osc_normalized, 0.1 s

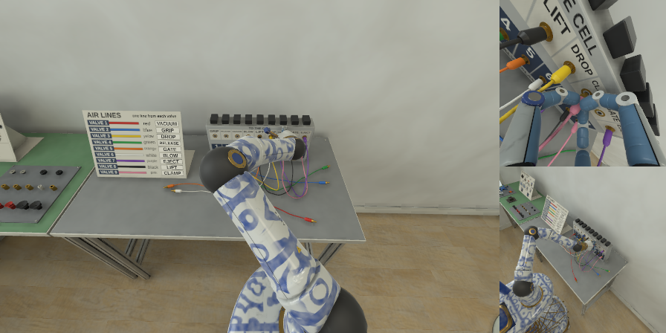R 710 8 1011, 84 -1 -54, 26 -88 41, 6, tips 0 -13 134, 4 2 126, -13 8 133. Base. Head 0 48. Camera 18 151 1595, 67 0 -74, 0 -100 0

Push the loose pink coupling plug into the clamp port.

[0.007, 0.000, 0.001, 0.008, -0.005, 0.005, 1.00, 0.000, 0.000, 0.000, 0.000, 0.000, 0.000, 0.000, 0.000, 0.000, 0.000, 0.000, 0.000, 0.000, 0.000]
